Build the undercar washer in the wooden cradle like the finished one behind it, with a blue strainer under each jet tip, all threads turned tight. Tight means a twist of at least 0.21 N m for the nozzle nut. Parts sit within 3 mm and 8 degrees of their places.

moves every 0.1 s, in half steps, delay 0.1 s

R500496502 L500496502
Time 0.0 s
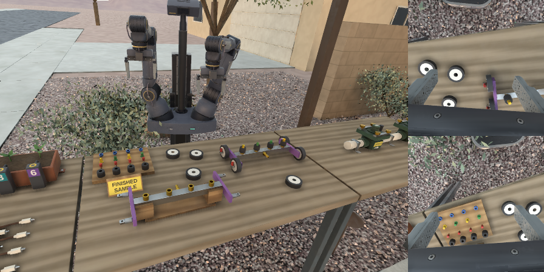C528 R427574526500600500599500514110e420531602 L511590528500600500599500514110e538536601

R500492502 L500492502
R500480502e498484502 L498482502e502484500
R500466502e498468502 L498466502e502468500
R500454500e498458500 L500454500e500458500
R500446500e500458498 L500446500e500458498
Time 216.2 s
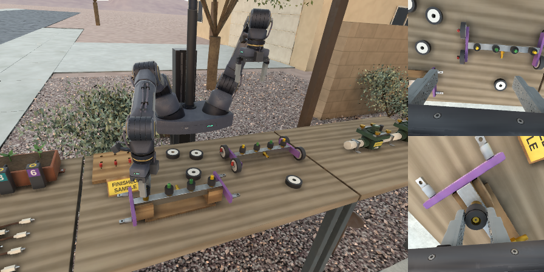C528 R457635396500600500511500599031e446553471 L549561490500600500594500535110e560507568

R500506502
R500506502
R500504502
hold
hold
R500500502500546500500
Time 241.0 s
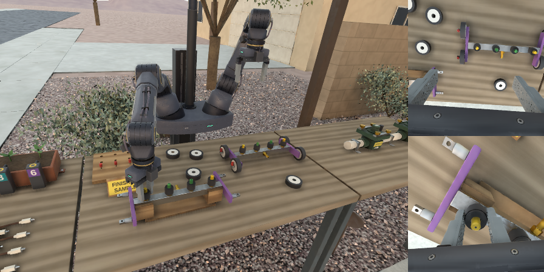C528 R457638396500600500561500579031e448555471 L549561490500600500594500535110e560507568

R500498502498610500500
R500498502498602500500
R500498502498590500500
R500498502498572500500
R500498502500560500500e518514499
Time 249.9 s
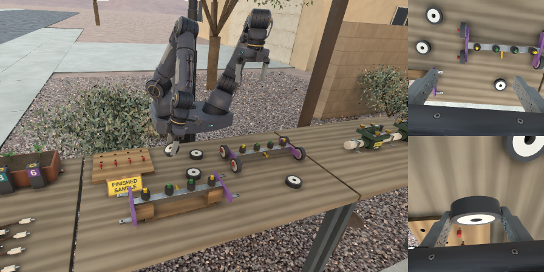C528 R469637466480598493537501407069e477515519 L549561490500600500594500535110e560507567

R500488470504500487500
R500490484503500492500
R501492494
hold
hold
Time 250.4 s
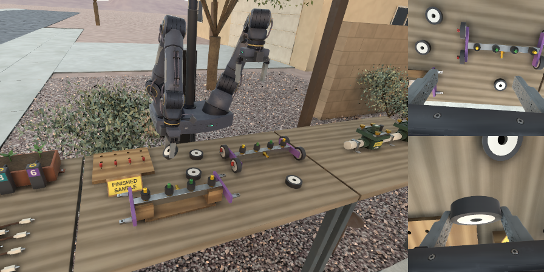C528 R469634458492600497537500407069e467514512 L549561490500600500594500535110e560507567

hold
hold
B500499500
B502493500
B505482501
B509469502
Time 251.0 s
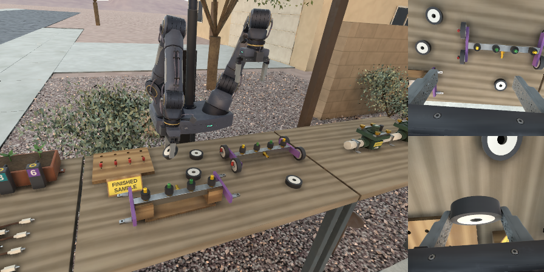C528 R468634458492600497537500407069e466515511 L549561490500600500594500535110e559507567

B513458502
B515450502
B517444503
B517442503
B517442503
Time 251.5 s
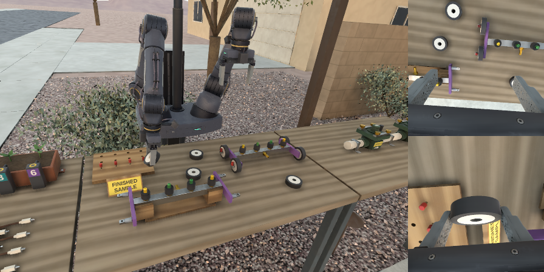C528 R449634442492600497538500407069e447515496 L530561475500600500593500536110e540507552

B517444503
B515451502
B512458502
B508470502
B505481501
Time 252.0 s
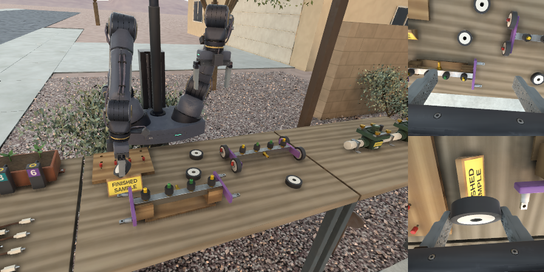C528 R426634423493600497539500408069e424515477 L506561457500600501593500537110e516507535

hold
hold
R505498489501500496500 B500500500
R506504471504500487500
R507508450509502478500
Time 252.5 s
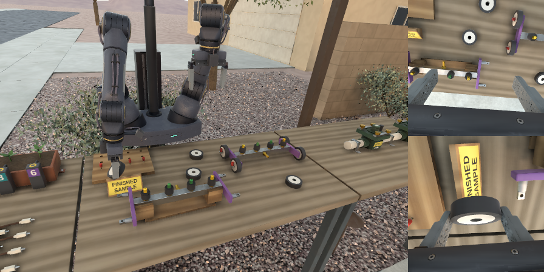C528 R424634420493600497539500408069e420515473 L504561455500600500593500537110e513507532

R513510436512502470500
R516510431513500466500
R518508429513500466500
R518506429513502466500
R518508431513502466500
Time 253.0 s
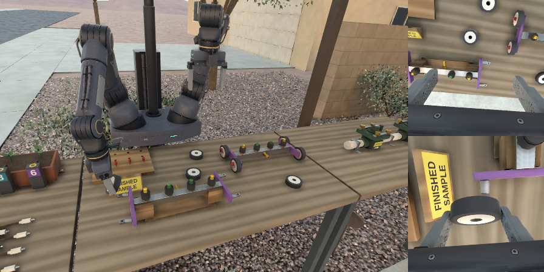C528 R427638402520598509538501408069e408525455 L503561454500600500593500537110e512507532

R516508431511500466500
R518510429513502464500
R518512431513502464500
R517514435511502466500
R516518443510502470500
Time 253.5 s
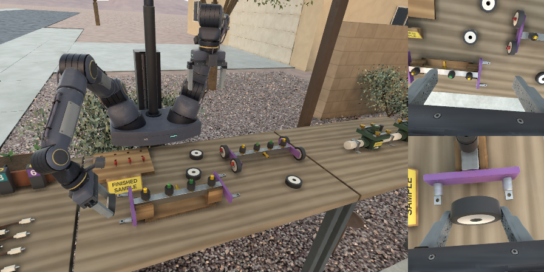C528 R432641383550584520537500407069e399546437 L503561454500600500593500537110e512507532

R516520455509502477500
R514518470506500483500
R508510485503500490500
R504504497
hold
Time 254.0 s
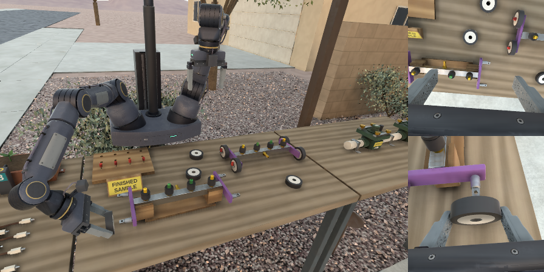C528 R436647371565571526537500407069e395570428 L503561454500600500593500537110e512507532

hold
hold
R502496502
R507496505
R511498506
R511498506
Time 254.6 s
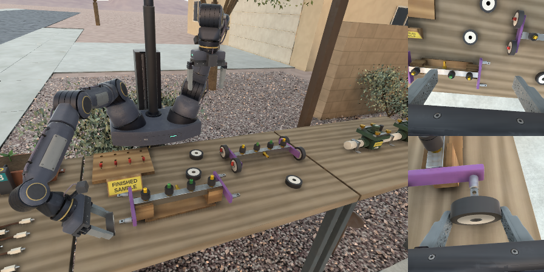C528 R436647371566571526537500407069e395570428 L503561454500600500593500537110e512507532

R511500506
R511498506
R511498508
R511496508
R511496506
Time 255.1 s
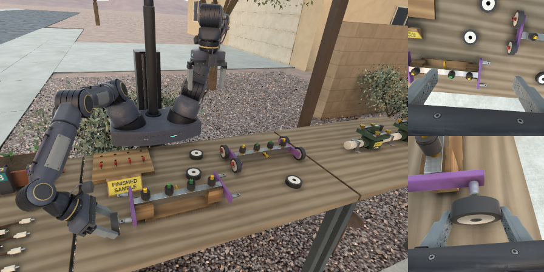C528 R439648372566571526537500407069e396569428 L503561454500600500593500537110e512507532

R511496506
R509496507
R509494507
R511496506
R511496508
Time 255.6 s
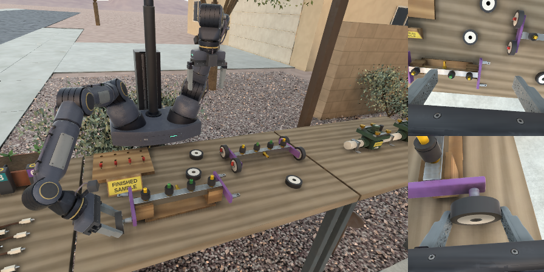C528 R442648374566571526537500407069e398568428 L503561454500600500593500537110e512507532

R511496508
R511496506
R511496506
R511496506
R509496507
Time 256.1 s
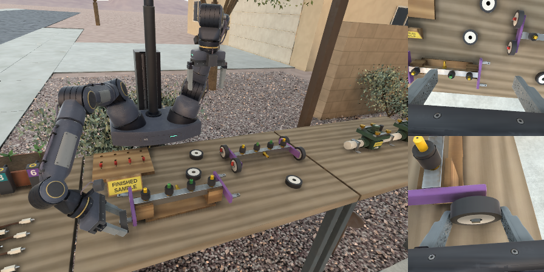C528 R445648375566571526537500407069e399567429 L503561454500600500593500537110e512507532

R509496507
R511496506
R511496506
R507496505
hold
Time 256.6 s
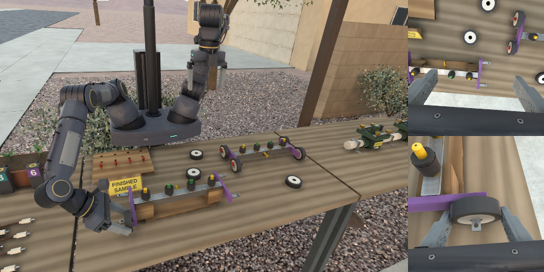C528 R448648376566571526537500407069e400566429 L503561454500600500593500537110e512507532

hold
R500496502500500500513 L513504504498498500500
R500494502 L531514506498494498500
R496488501 L558528508495488497500
R490480499 L578538507492484497500
